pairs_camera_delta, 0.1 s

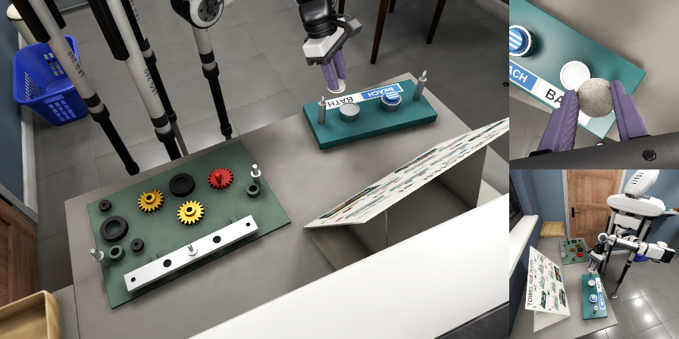R 192 -208 865, 39 69 61, -55 70 -45, 32. Camera 1580, -10 -59 -80

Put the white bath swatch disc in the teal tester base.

position x=+23 y=+9 z=+42 rotation rx=-0.1 ry=-2.0 rz=-3.5 grip=-9
